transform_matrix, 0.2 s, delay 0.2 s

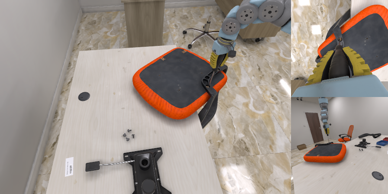R 790 -65 250, 0 1 -100, 74 67 0, 17. Base. Camera 839 695 854, 26 -57 -78, -92 -39 -2
matrix: -0.669 0.743 -0.002 0.790 0.743 0.669 0.006 -0.065 0.006 0.003 -1.000 0.250; gripper: 0.017
base: 0.000 0.000 0.000

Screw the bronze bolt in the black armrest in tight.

matrix: -0.616 0.787 0.007 0.789 0.787 0.616 0.008 -0.065 0.002 0.010 -1.000 0.250; gripper: 0.004
